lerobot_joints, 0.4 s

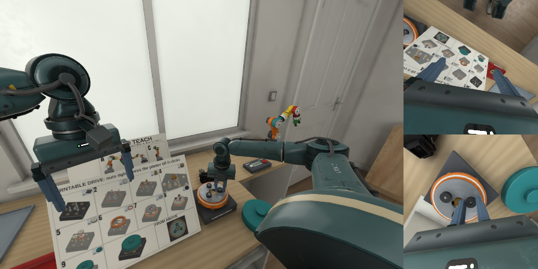R joints 68 79 -79 97 84 -79 -111, 412 -458 97, 1 0 -100, -78 -63 0, 24. L joints 110 2 -82 78 -72 102 -100, 412 -65 356, 0 0 -100, 0 100 0, 110. Torso joints 393. Base. Camera 98 -62 576, 68 -62 -40, -67 -74 0
{"right_j1.pos": 67.9, "right_j2.pos": 79.0, "right_j3.pos": -79.5, "right_j4.pos": 97.0, "right_j5.pos": 84.1, "right_j6.pos": -79.0, "right_j7.pos": -110.8, "right_grip.pos": 21, "left_j1.pos": 110.0, "left_j2.pos": 2.0, "left_j3.pos": -82.4, "left_j4.pos": 78.4, "left_j5.pos": -71.7, "left_j6.pos": 101.7, "left_j7.pos": -100.2, "left_grip.pos": 100, "t1.pos": 393.2, "forward.pos": 0.0, "left.pos": 0.0, "turn_left.pos": 0.0}

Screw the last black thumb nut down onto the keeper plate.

{"right_j1.pos": 68.5, "right_j2.pos": 78.8, "right_j3.pos": -80.4, "right_j4.pos": 96.7, "right_j5.pos": 84.1, "right_j6.pos": -78.6, "right_j7.pos": -53.8, "right_grip.pos": 17, "left_j1.pos": 109.9, "left_j2.pos": 2.0, "left_j3.pos": -82.4, "left_j4.pos": 78.5, "left_j5.pos": -71.8, "left_j6.pos": 101.6, "left_j7.pos": -100.2, "left_grip.pos": 100, "t1.pos": 394.3, "forward.pos": -0.1, "left.pos": 0.1, "turn_left.pos": 0.0}
